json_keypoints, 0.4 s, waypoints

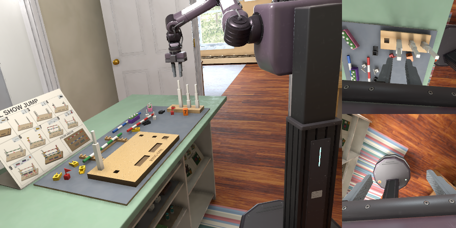R 421 -136 1099, 0 0 -100, 0 -100 0, 110. L 473 418 1038, -1 0 -100, -54 -84 0, 25. Base. Camera -1061 644 1379, 93 -10 -34, -15 -98 -11
{"right": {"points": [420.5, -135.7, 1219.2, 420.7, -70.7, 1099.2, 420.6, -200.7, 1099.2]}, "left": {"points": [473.5, 417.3, 1158.0, 460.6, 398.5, 1038.0, 485.1, 436.5, 1037.9]}, "base": [0.0, 0.0, 0.000]}

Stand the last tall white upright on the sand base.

{"right": {"points": [419.7, -135.7, 1219.3, 420.0, -70.9, 1099.2, 420.0, -200.9, 1099.4]}, "left": {"points": [472.2, 417.4, 1094.2, 459.8, 398.6, 974.2, 484.4, 436.6, 974.2]}}
